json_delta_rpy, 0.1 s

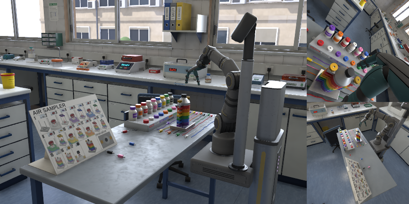R 320 -139 308, 0 0 -100, 95 -30 0, 81, tips 12 -11 103, 18 85 105, 3 90 105. Base. Camera -365 1462 606, 50 -83 -24, -86 -52 1

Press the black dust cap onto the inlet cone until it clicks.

{"done": true}
